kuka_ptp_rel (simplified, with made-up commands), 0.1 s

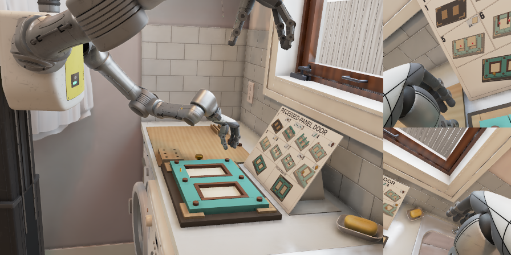R joints 79 74 -38 94 -104 96 -141, 626 -317 528, 0 0 -100, 99 -11 0, 104, tips 9 -10 133, 25 112 135, 7 113 135, -11 113 131. L joints 33 30 -46 100 2 -91 79, 677 211 88, 10 5 -99, -88 -46 -11, 20, tips 16 -32 134, 25 -69 136, 6 -69 135, -12 -69 132. Torso joints 914. Base. Camera 423 -1147 560, 7 96 -28, 100 -6 5

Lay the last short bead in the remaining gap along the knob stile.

R: PTP_REL {A1 -0.13, A2 0.05, A3 0.01, A4 0.13, A5 0.00, A6 -0.09, A7 0.07}
L: PTP_REL {A1 -0.15, A2 1.39, A3 1.58, A4 -1.25, A5 1.67, A6 1.25, A7 -0.77}
L: GRIP(20.0)
SET_torso({t1 1.0})
